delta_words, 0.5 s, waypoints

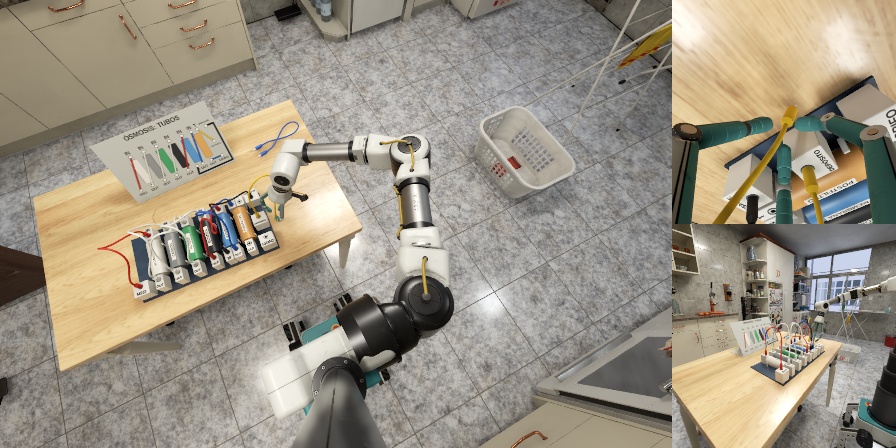R -230 1055 453, -27 96 -3, -64 -21 -74, 27, tips 0 -20 199, 17 10 200, -17 10 200. Base. Camera 1121, 0 93 36, 100 0 0

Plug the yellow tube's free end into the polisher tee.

R left 2 down 7 tipaway 0 close 6t500505500i495497500m504497500 B500500500
